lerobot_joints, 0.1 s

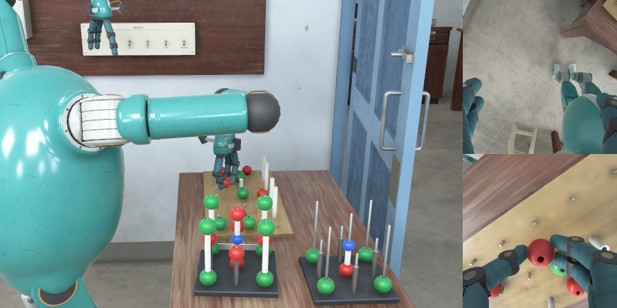R joints 90 56 -80 110 90 -80 47, 424 -131 58, 0 0 -100, 90 44 0, 23, tips 0 -21 145, 12 19 147, -12 19 147. L joints 15 134 24 105 -39 100 -58, 294 327 389, 0 0 -100, 0 -100 0, 126, tips 0 75 145, 12 -74 147, -12 -74 147. Torso joints 478. Base. Camera -440 -1275 657, 58 74 -34, 79 -61 1
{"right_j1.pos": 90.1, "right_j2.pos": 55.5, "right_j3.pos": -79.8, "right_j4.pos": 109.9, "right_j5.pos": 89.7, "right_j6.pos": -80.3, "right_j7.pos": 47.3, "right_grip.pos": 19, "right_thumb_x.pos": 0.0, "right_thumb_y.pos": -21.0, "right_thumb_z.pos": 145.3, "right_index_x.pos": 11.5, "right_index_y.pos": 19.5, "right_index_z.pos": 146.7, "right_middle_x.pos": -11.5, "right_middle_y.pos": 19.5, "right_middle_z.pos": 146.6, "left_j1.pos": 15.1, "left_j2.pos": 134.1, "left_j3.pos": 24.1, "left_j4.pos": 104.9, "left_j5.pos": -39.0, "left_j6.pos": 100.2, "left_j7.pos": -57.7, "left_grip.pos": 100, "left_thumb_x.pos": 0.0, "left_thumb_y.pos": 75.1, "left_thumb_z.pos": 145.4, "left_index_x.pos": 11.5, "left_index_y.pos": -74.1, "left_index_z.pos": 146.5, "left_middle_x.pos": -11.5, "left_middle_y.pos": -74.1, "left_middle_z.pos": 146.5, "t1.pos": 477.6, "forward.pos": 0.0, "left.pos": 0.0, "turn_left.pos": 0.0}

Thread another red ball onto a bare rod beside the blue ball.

{"right_j1.pos": 92.3, "right_j2.pos": 62.5, "right_j3.pos": -78.7, "right_j4.pos": 112.0, "right_j5.pos": 93.8, "right_j6.pos": -81.7, "right_j7.pos": 43.9, "right_grip.pos": 7, "right_thumb_x.pos": 0.0, "right_thumb_y.pos": -12.0, "right_thumb_z.pos": 142.6, "right_index_x.pos": 11.5, "right_index_y.pos": 11.5, "right_index_z.pos": 144.3, "right_middle_x.pos": -11.5, "right_middle_y.pos": 12.7, "right_middle_z.pos": 144.9, "left_j1.pos": 15.4, "left_j2.pos": 134.1, "left_j3.pos": 24.1, "left_j4.pos": 104.9, "left_j5.pos": -39.0, "left_j6.pos": 100.4, "left_j7.pos": -57.6, "left_grip.pos": 100, "left_thumb_x.pos": 0.0, "left_thumb_y.pos": 75.1, "left_thumb_z.pos": 145.4, "left_index_x.pos": 11.5, "left_index_y.pos": -74.1, "left_index_z.pos": 146.5, "left_middle_x.pos": -11.5, "left_middle_y.pos": -74.1, "left_middle_z.pos": 146.5, "t1.pos": 476.9, "forward.pos": -0.2, "left.pos": -0.1, "turn_left.pos": 0.0}
